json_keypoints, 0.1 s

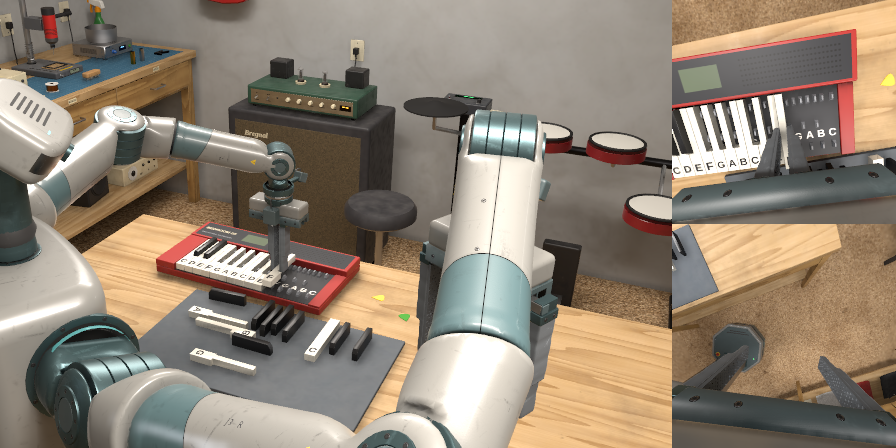R 387 -480 1272, 0 0 -100, 0 -100 0, 128. L 715 361 921, 0 0 -100, 44 -90 0, 11. Base. Camera -162 -900 1776, 57 69 -44, 78 -63 2
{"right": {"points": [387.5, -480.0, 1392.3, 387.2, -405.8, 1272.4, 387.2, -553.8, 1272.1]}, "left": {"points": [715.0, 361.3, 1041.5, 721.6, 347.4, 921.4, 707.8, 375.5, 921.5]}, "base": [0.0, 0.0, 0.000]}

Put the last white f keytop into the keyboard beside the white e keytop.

{"right": {"points": [387.3, -479.6, 1392.4, 387.1, -405.5, 1272.5, 387.1, -553.5, 1272.3]}, "left": {"points": [715.1, 361.3, 1033.6, 719.5, 352.3, 913.5, 710.6, 370.6, 913.6]}}
